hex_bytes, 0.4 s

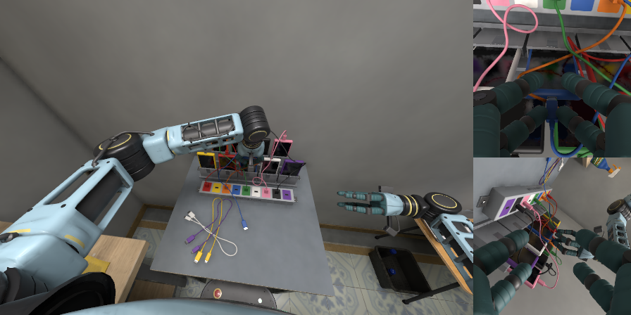R 350 472 236, -96 21 21, -29 -78 -55, 41, tips 19 -29 131, 19 29 131, -19 29 131, -19 -29 131. L 47 443 396, 2 94 34, -100 -1 7, 15, tips 19 16 131, 19 -15 131, -19 -12 130, -19 12 130. Base. Camera 622, 0 75 67, 100 0 0

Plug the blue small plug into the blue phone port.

800800800800800800A1480080080080080080080080080080080080080C80083C800800800DDC800800800800800800800800800800800800800800800
